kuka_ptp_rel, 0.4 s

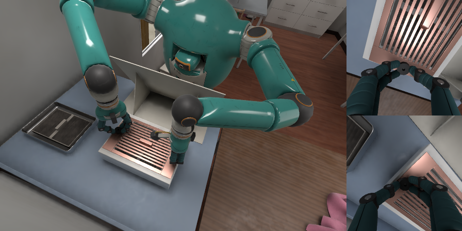R joints 136 45 -117 83 -59 66 92, 563 -89 94, -1 -1 -100, -78 63 0, 17, tips 0 -17 145, 12 17 146, -12 17 146. L joints 101 54 -63 93 -92 95 -94, 545 138 93, 0 -1 -100, -90 -43 0, 17, tips 0 18 145, 12 -16 146, -12 -15 147. Torso joints 392. Base. Camera 779 188 606, -58 -20 -79, -44 89 10

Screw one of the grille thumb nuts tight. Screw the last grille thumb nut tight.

R: PTP_REL {A1 3.55, A2 -2.13, A3 -6.60, A4 -0.06, A5 5.71, A6 -3.71, A7 42.84}
R: GRIP(2.1)
L: PTP_REL {A1 0.50, A2 0.26, A3 -1.10, A4 -0.49, A5 0.82, A6 -0.79, A7 -47.29}
L: GRIP(1.7)
